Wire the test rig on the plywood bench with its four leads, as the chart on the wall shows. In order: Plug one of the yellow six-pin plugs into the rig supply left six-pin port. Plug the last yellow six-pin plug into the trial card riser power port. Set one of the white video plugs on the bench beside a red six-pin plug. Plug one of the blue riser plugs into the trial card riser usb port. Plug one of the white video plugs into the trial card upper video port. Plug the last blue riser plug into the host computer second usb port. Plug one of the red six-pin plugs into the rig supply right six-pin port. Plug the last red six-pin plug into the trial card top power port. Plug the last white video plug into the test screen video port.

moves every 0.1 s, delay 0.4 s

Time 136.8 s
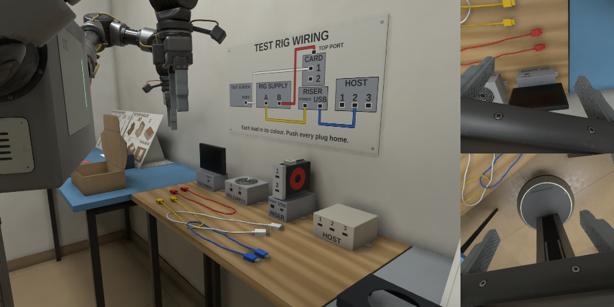C511 R474508408500600500528500404110e502425352 L445531534500600500472500596110e386445535

hold
R502500496500501500500
R506500489500503500500 L500500500500500500460
R512500476500507500500 L500500499500500500460
R519500462500510500500 L500499499500500500460
R526500449500513500500e512500444 L500499499500500500460
R530500442500515500500e505495433 L500499499500500500466
R531499439500517500500e501497429
R531499439500517500500e501504429
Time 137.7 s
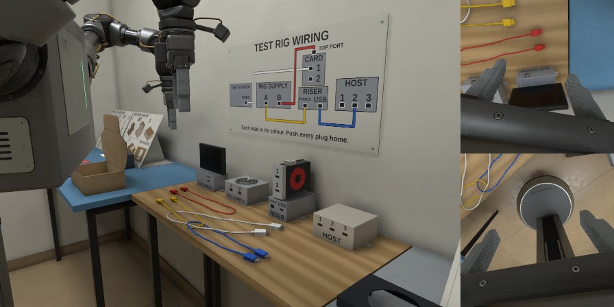C511 R478508400500600500521500402110e505425344 L445531534500600500472500596070e386445535

R531499438499518500500e496506429 L500500500
R532500438499517500500e487504431
R532500437499517500500e478500434
R532500438500517500500e475501437
R530499441500517500500e473501445
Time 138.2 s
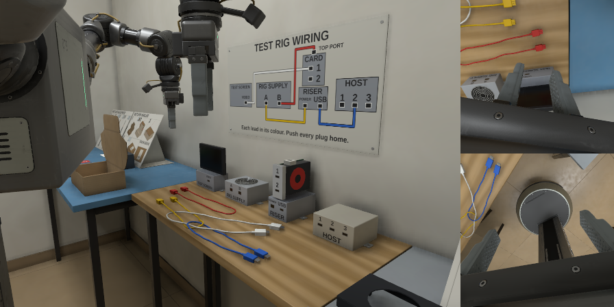C511 R492508372500600501494501400110e506426311 L445531534500600500472500596036e386445536

R528499445499515499500e477506454
R523499455499512499500e481506466
R517500468499509500500e485502479
R510499483e489497491
R505499493499502499500e494496498
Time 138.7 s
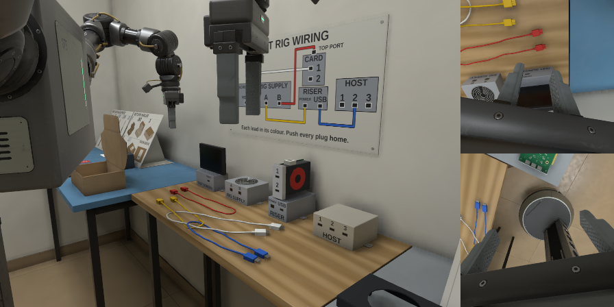C511 R507508344500600501468501405110e496428283 L445531534500600500472500596036e386445536

hold
hold
hold
L500499499
R500495500e500494500 L500494500e500494500
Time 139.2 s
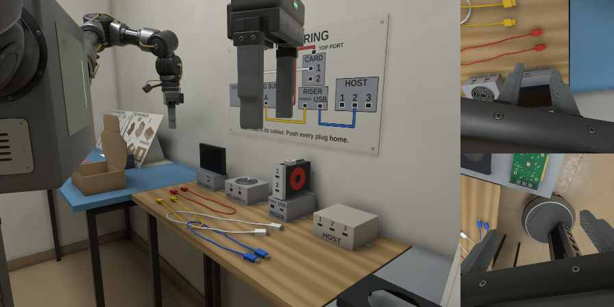C511 R512508335500600500460500408110e491428277 L445531534500600500472500596036e386445535

R500487500e500487500 L500487500e500487500
R500481500e500481500 L500482500e501481500
R499484500e501484500 L499484500e501483500
Re501491500 Le500491500
R500498500 L500497500
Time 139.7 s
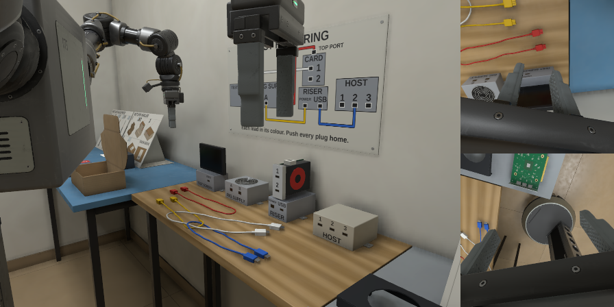C511 R512506335500600500460500408110e491426277 L445529534500600500472500596036e386443535

hold
hold
hold
hold
hold
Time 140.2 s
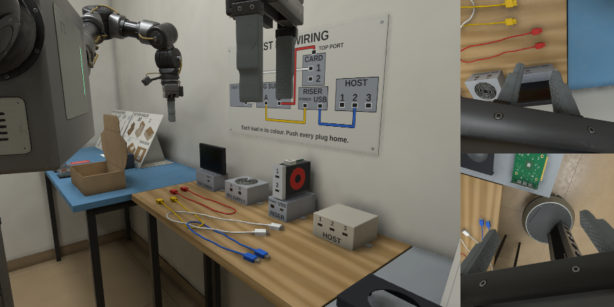C511 R512502335500600500460500408110e492422277 L445525534500600500472500596036e386439535

L498502500
L496505500499499500500
L493509500498498500500
L490512500497497500500
L488517499496497499500e487516505
L486521498495497499500
L485526495494497499500
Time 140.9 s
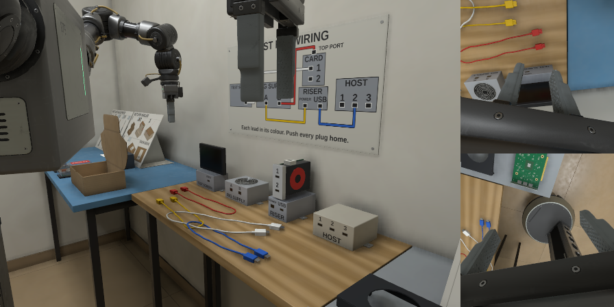C511 R512502335500600500460500408110e491422277 L444526534500600499471501596036e385440536

L486530491493497500500
L487535485491498500500
L489538480490499500500e490538507
L492542474489500499500e492547507
L496543468489502499500e496549507
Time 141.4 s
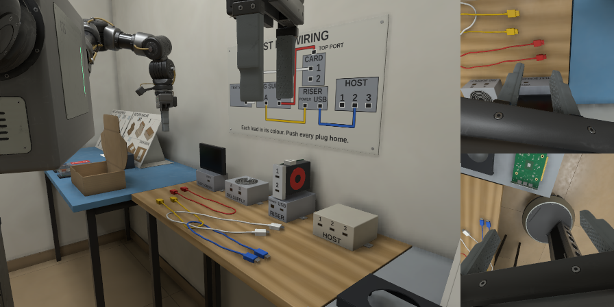C511 R512502335500600500460500408110e492422277 L438537532502599490466510594036e378452539

L501544461489505500500e505552508
R500500499 L505543454488507500500
L509541449488510500500e520553505
L512538445489512500500e526552502
R500500500 L516533442491515499500e537547501
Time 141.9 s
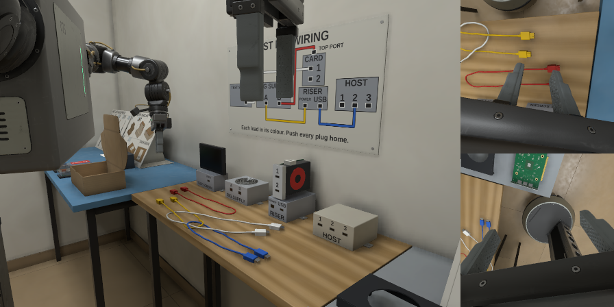C511 R511502336500600500460500408110e492422277 L435557520502596473468526591036e375472542

L515529441492518500500e544541499
L515524442493520500500e553535496
L514520446495522500500e557528494
L511516451498524499500e560519492
L508512460501525499500e563511489
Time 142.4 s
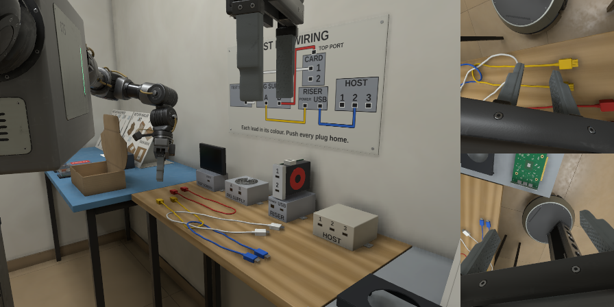C511 R511502335500600500460500408110e491422277 L441574494495590457487542590036e389496543

L505509469504526500500e565501487
L503507481507525500500e564492485
L502506493509525500500e561484484
L501504504511525500500e556479483
L501501515513524501500e551474482
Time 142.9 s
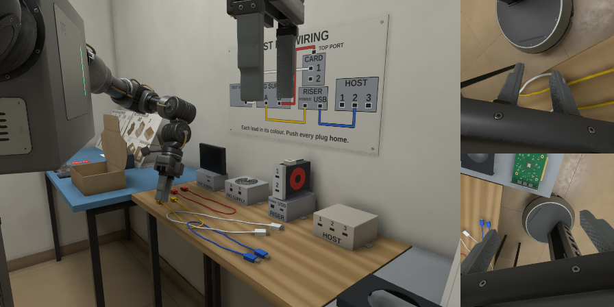C511 R512502335500600500460500408110e491422277 L446581473478589460522544587036e418504539

L501497523515522501500e547469481
L503494530516520501500e541468481
L505491534517519500500e538465480
L506488537516517500500e533466480
L507486538516515500500e527467482
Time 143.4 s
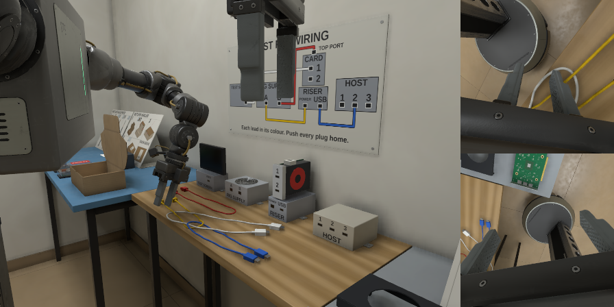C511 R512502335500600500460500408110e491422277 L446583474468593485552531579036e439497533

L507484536515512501500e522470483
L508484534514510501500e520472482
L507484531512509501500e516474484
L506485527510507500500e511478487
L505487521508505500500e508482490
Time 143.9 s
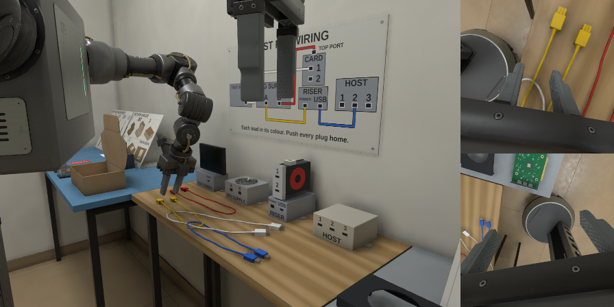C511 R512502335500600500460500408110e491422277 L449578490468593519573512567036e456481525

L504490515506504500500
L502493509504502500500
L501497504
L500499501501500500500
hold
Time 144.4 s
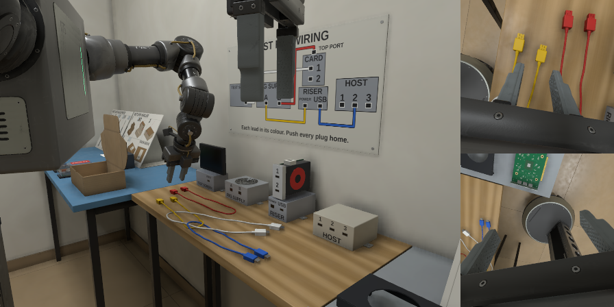C511 R512502335500600500460500408110e492422277 L452571503471588538581502559036e462469519

hold
L500500500
L500503501
L498510502
L496520504500501500496
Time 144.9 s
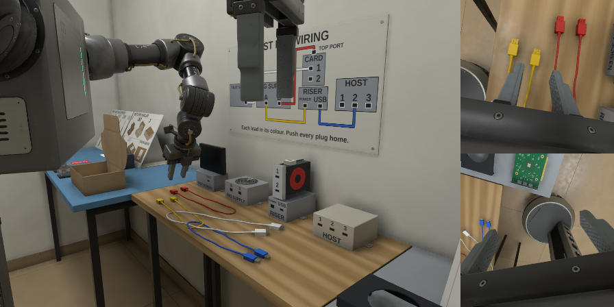C511 R512502335500600500460500408110e491422277 L452570505471587541581500558036e463468518

L494530507
L494537510500501500494
L493538510e498530502
L494534509e498524502
L494526508
L496518506
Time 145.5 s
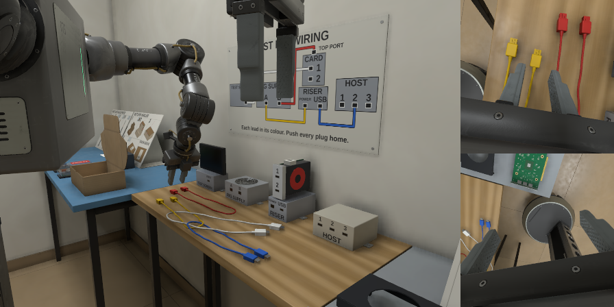C511 R512502335500600500460500408110e491422277 L451578507471586541582500557030e463477519

L497511503
L499506501
hold
L500501500500500500470
hold
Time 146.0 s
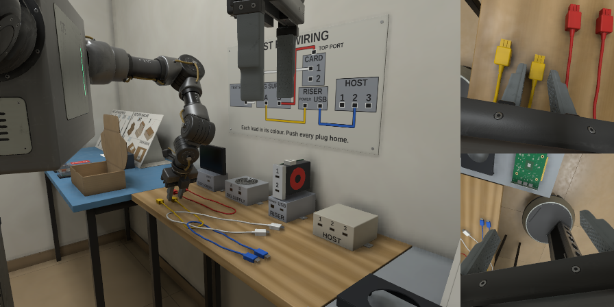C511 R512502335500600500460500408110e491422277 L448592510471587541582500557030e462486520

hold
hold
hold
hold
hold
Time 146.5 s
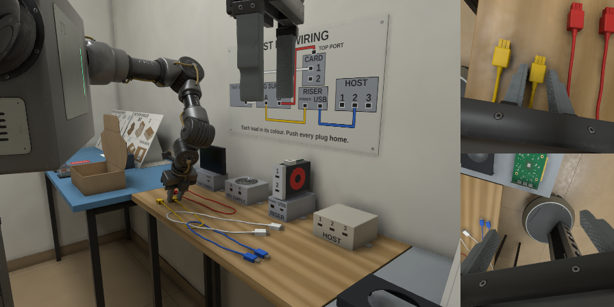C511 R512502335500600500460500408110e491422277 L448592510471586541582500557018e462486520

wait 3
L499495500
L499488500
L501477500500502500500
L504469499499504499500
L510465498498511499500
L516467497497518498500
L523474495496527498500
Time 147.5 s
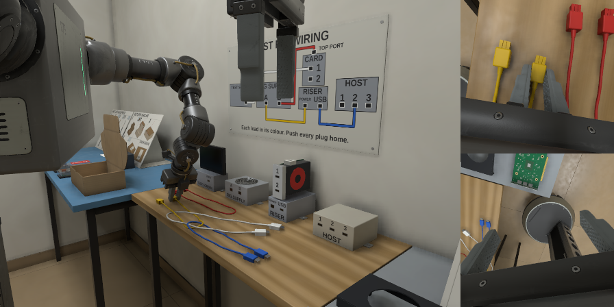C511 R512502335500600500460500408110e491422277 L448590511471587541582500557018e461483520

L528482495496533497500e500481498
L532488494498538497500
L533491494499539496500
L534493493501539496500
L534495493503539496500
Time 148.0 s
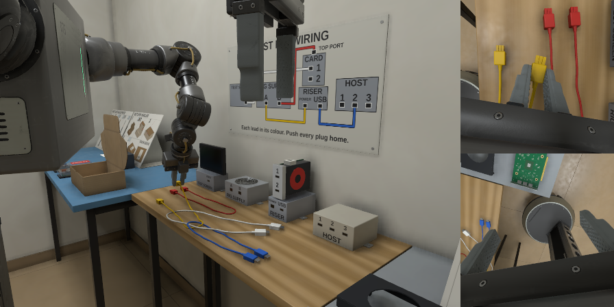C511 R512502335500600500460500408110e491422277 L455576509485589543595500532018e460471521

L534498493506539496500
L533500493508539496500e503510499
L532503493510537496500
L531507493510533496500
L528514496509527496500e481529517
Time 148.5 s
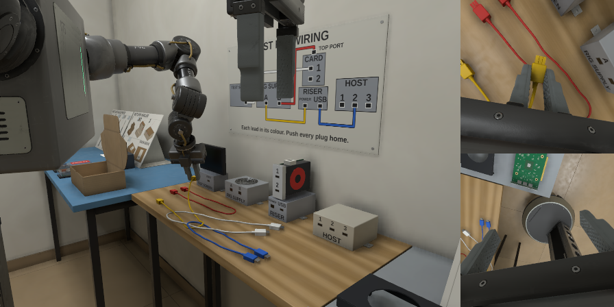C511 R512502335500600500460500408110e492422277 L471572506518589543595495470018e460470521

L523520500507520496500e469536525
L517525504504512497500e463538526
L512525506e464536522
L507520506e471527516
L504513504e479518510
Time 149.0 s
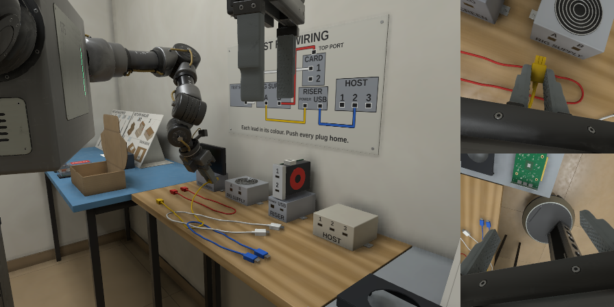C511 R512502335500600500460500408110e491422277 L485575503545581539566499425018e455480525

L502506502500500500500e489510504
hold
hold
hold
hold
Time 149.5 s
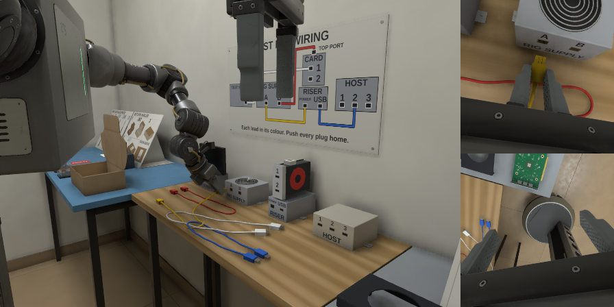C511 R512502335500600500460500408110e491422277 L490585506549579538561500421018e444492532

L502500501498500502500
L504500503496500504500
L508499506494500507500
L509499507493500508500
L511498507495500507500
L510499507497500504500
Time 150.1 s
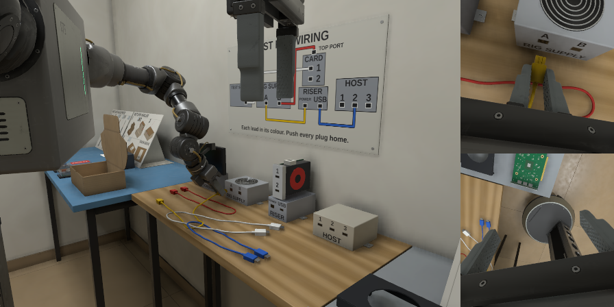C511 R512502335500600500460500408110e491422277 L490585506548580537561500421018e443491533

L510499507
L509500507
L511500509
L513500509
L514500510
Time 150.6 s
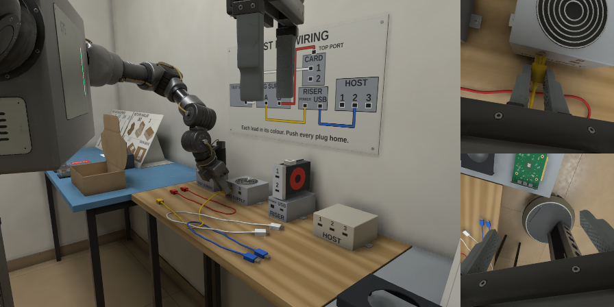C511 R512502335500600500460500408110e491422277 L494585509540586531561500421018e441488534

L512500509
hold
L511500508
L507500506
L504500503
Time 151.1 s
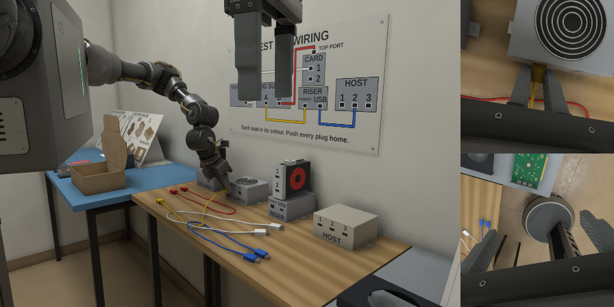C511 R511502335501600500460500408110e491422277 L496585511538588529561500420018e441488534

L501500500
L499500499
hold
L499500498
hold
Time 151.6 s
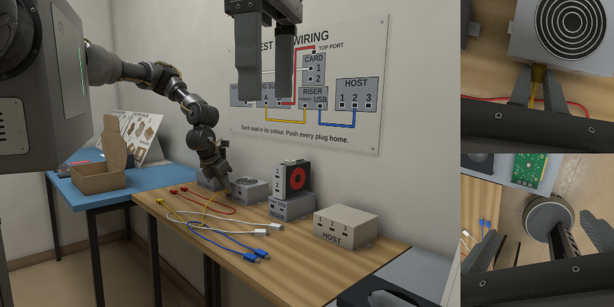C511 R511502335500600500460500408110e491422277 L496585511539587529561500421018e441488534

hold
L499500498500500500510
hold
hold
hold
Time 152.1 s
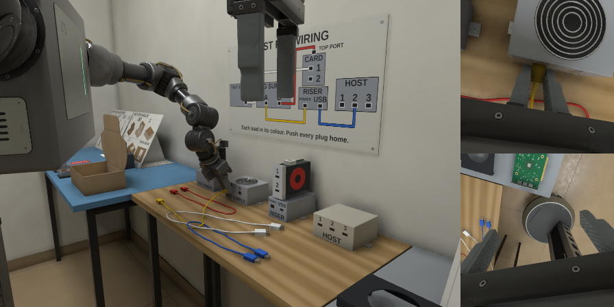C511 R512502335500600500460500408110e491422277 L496585511540586531561500421018e441488534

hold
hold
L499497500
L497492498e502492499
L495484497
